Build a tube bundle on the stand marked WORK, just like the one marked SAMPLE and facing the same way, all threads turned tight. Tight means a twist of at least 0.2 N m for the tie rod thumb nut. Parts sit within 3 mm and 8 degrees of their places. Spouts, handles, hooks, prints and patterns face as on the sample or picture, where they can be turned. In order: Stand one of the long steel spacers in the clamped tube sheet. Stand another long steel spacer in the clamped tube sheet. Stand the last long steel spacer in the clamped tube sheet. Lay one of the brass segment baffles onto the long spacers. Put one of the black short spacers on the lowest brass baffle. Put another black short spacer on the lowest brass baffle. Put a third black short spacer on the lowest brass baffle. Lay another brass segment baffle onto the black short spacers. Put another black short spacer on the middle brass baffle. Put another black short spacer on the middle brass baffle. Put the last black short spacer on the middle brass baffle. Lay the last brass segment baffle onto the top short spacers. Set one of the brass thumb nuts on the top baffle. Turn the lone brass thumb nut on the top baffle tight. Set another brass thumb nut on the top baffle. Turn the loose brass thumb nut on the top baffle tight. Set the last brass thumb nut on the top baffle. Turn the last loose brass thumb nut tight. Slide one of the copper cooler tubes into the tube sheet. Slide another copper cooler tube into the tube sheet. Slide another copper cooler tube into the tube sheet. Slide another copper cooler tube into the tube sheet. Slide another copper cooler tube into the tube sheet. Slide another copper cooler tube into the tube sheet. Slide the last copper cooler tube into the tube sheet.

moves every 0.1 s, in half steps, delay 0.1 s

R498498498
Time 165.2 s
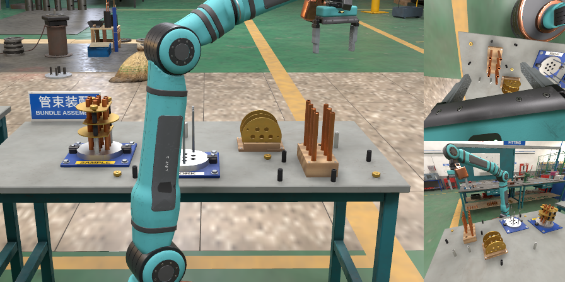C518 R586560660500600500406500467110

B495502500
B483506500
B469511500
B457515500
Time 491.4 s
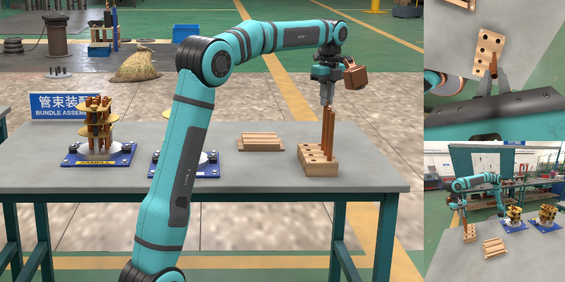C518 R590607693500600500587500550015

R421390496
R389404496
R375414495
R369420494
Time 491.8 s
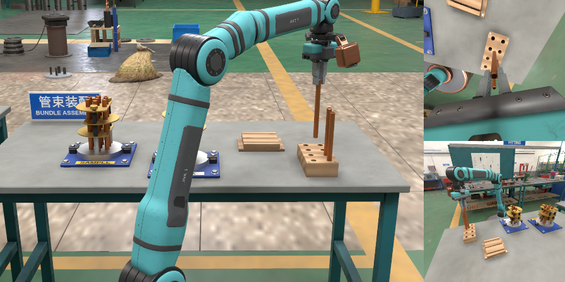C518 R581590693500600500587500550015

R367426494
R365428496
R363428495
R363430495
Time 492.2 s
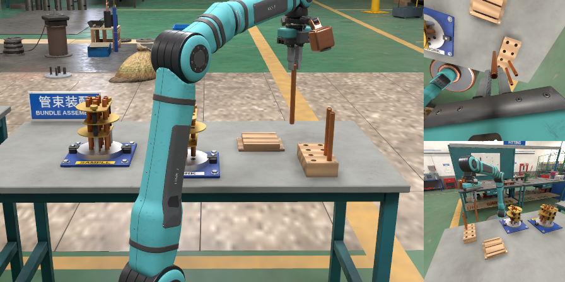C518 R560578692501600500587499550015

R363430493
R363432495
R361434495
R360436497
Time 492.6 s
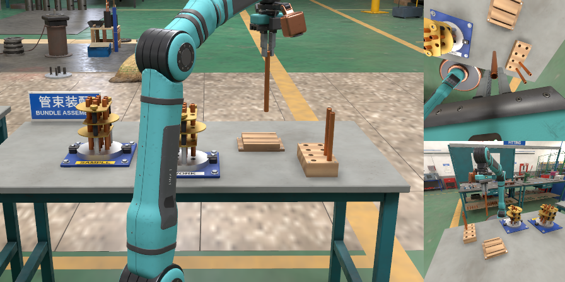C518 R538567692501600500587499550015

R359438495
R358440496
R356442496
R356444496
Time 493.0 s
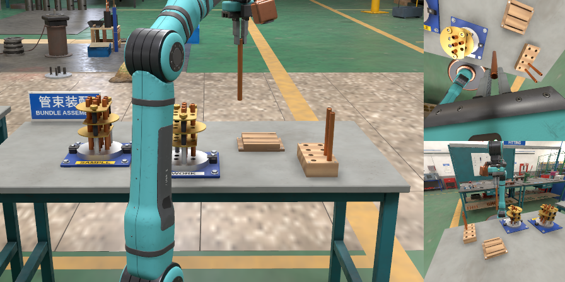C518 R519559692501600500587499550015

R354448496
R354454496
R352464497
R352486497
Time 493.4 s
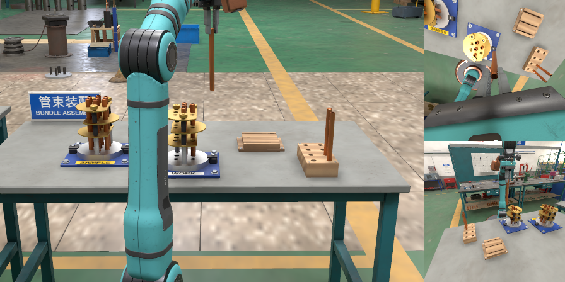C518 R494550692501600500587499550015

R358512496
R387554496
R421588496
R458596498
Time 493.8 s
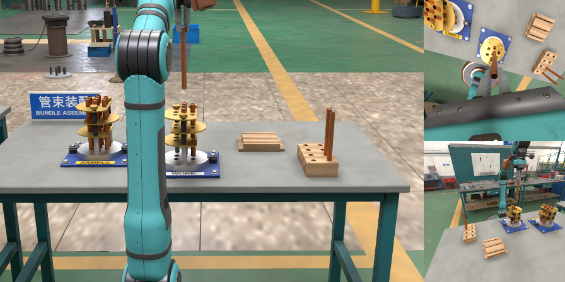C518 R472551692501600500587499550015

R480584498
R492554499
hold
R499508496
